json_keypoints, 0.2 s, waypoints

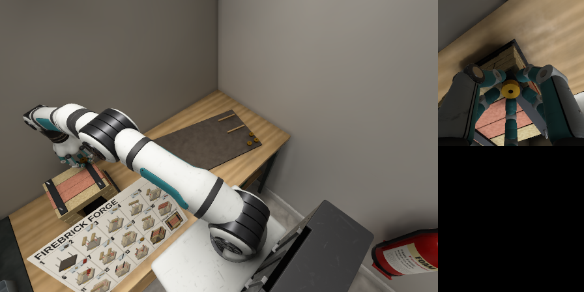R 748 221 181, 0 -1 -100, -100 -9 0, 35, tips 0 -26 147, 25 -8 147, 15 20 147, -15 20 146, -25 -8 146. Base. Camera -3 136 899, 43 -43 -79, -70 -71 0
{"arm": {"points": [748.1, 222.0, 300.6, 774.9, 223.7, 180.5, 720.3, 218.9, 180.7], "thumb": [0.0, -25.9, 146.8], "index": [25.1, -8.2, 146.7], "middle": [15.0, 20.3, 146.6], "ring": [-14.7, 20.4, 146.0], "little": [-24.5, -8.0, 146.3]}, "base": [0.0, 0.0, 0.000]}

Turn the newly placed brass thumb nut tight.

{"arm": {"points": [748.3, 222.0, 301.4, 775.3, 224.1, 181.2, 720.0, 218.7, 181.6], "thumb": [0.0, -26.6, 146.3], "index": [25.3, -8.5, 145.9], "middle": [15.0, 20.3, 146.4], "ring": [-14.8, 20.5, 145.8], "little": [-24.5, -8.2, 145.9]}, "base": [0.0, 0.1, 0.000]}
